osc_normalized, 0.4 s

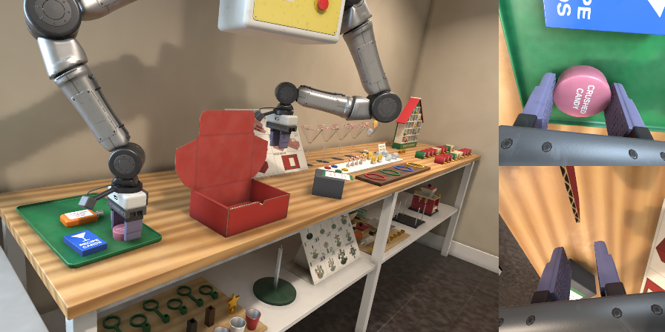R 103 -120 1053, 0 0 -100, 96 29 0, 30. L -81 410 882, 0 0 -100, 96 29 0, 57. Base. Camera -892 542 1281, 84 -47 -26, -46 -88 11

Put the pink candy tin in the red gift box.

[0.000, 0.000, 0.000, 0.000, 0.000, 0.000, 0.37, 0.002, -0.013, 0.113, 0.000, 0.000, 0.000, -0.16, 0.000, 0.000, 0.000]
